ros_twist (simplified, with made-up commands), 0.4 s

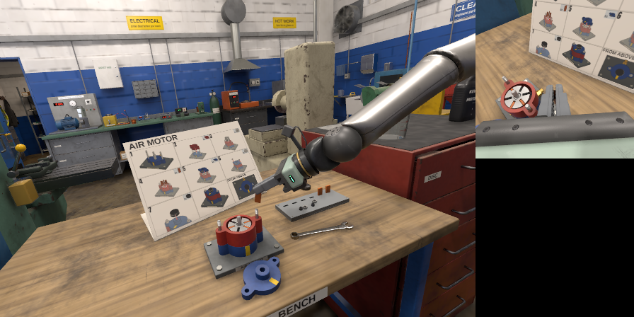R 515 -407 130, 76 -41 -51, -47 -88 0, 4. Base. Camera 623 102 377, -11 -95 -29, -98 15 -11

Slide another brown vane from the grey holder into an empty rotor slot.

twist: {linear: {x: 0.158, y: 0.090, z: 0.034}, angular: {x: 0.18, y: 0.23, z: -0.59}}
gripper: {position: 0.000}
cmd_vel: {linear: {x: 0.000, y: 0.000}, angular: {z: 0.000}}
